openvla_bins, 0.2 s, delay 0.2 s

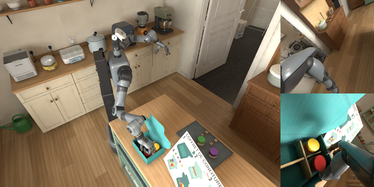R 49 399 1167, -4 85 53, 90 26 -34, 38, tips 17 9 124, 27 83 125, 6 43 74, -13 40 66. L 225 -423 1766, 4 74 67, -100 -1 7, 96, tips 17 13 121, 29 -106 124, 6 -107 125, -18 -107 121. Base. Camera 1162, -5 -75 -66

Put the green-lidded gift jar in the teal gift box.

134 100 104 136 144 130 127 128 128 128 128 128 128 128 128 128 128 128 128 128 128 128 128 128 128 255 128 128 128 128 128 128 128 128 128 128 128 128 128 128 128
